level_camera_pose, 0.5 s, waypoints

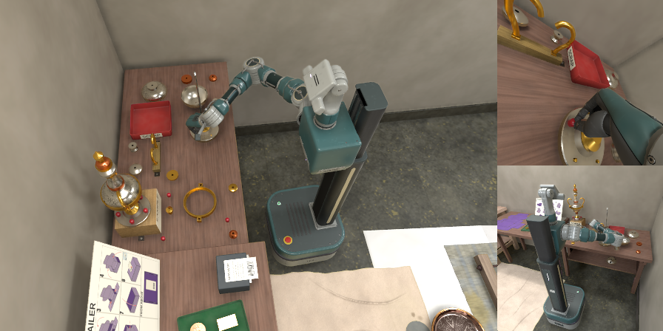R -239 1402 1026, 4 99 12, -89 -2 46, 0, tips 12 42 125, 16 52 125, 7 45 64, -10 43 57, -22 42 52. Base. Camera 2165, 0 86 52, 100 0 0
R440851507504599512411498546000t500500500i500500500m500500500r500500500l500500500 B500500500

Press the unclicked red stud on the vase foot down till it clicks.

R438842500506599512411500546000t504511497i502492497l500500499 B500499500
